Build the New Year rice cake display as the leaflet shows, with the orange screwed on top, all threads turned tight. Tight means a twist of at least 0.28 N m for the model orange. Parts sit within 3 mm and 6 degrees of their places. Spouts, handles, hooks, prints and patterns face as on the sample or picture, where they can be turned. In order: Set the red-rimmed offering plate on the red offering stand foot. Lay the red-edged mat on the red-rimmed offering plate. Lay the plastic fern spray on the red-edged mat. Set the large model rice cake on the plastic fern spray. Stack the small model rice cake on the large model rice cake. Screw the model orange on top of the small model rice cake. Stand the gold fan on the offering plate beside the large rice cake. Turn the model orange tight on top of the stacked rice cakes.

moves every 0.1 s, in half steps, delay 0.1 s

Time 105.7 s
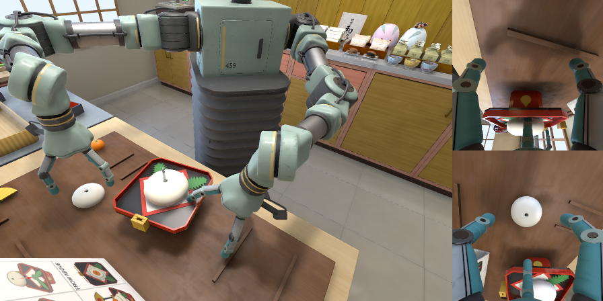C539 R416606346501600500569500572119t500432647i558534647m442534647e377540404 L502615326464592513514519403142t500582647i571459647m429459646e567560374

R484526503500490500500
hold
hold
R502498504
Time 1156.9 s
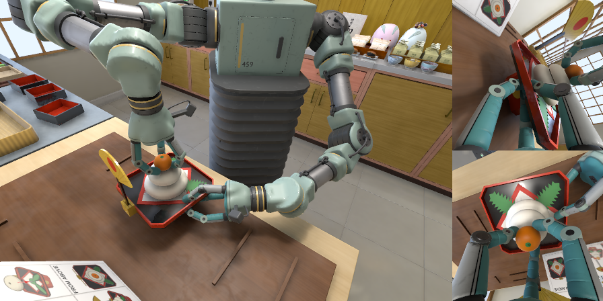C539 R466591344502600503512503401033t500476645i529501643m493519642e407520381 L482611332401512500488401501001t500509644i508494647m499494646e593593378

hold
hold
hold
hold
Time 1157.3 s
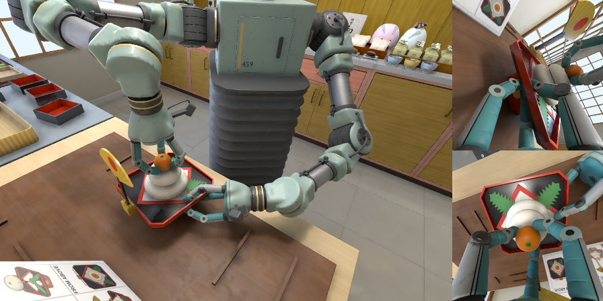C539 R466591344503600504513503401033t500476645i528501643m493519642e407520382 L482611332401512500488401500001t500509644i508494647m499494646e593593378

R501498502497500502500t500520491i471491487m515483488
R503500501t500502499i497499499m502498499
R503498501496498505500t500499500i501501500m499501500
R504498502498496504500t500498500i501502500m498501500
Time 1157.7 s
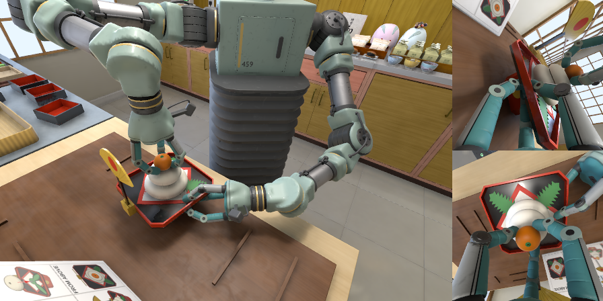C539 R465591344503600503513502401034t500475645i529500644m493520643e407520382 L482611333401512500488401501001t500509644i508494647m499494646e593594378

R504496502498494504500t500497500i501502500m497501500
R504496502497494502500t500493500i504506501m489503501
R504494502497492502500t500482500i512515502m476509502
R504492502497492502500t500484501i510517502m474504503
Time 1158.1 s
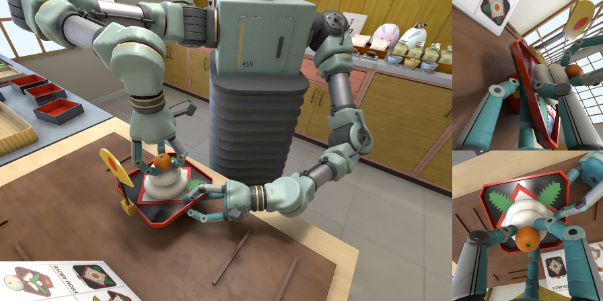C539 R466591344501600501515501401042t500470646i532503644m488522643e407520381 L482611333401512500488401500001t500509644i508494647m499494646e593594378

R504490502497492502500i506514501m480501502
R504488502497492502500i501508501m489497502
R502488503i500504501m495498501 L503498501
R502488503498496501500i500503500
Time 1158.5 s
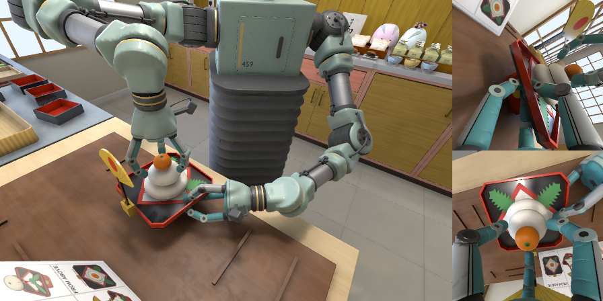C539 R466590344500600500520500402074t500455647i540520646m462525646e408519381 L482611333401512500488401501001t500509644i508494647m499494646e593594378

hold
hold
hold
hold
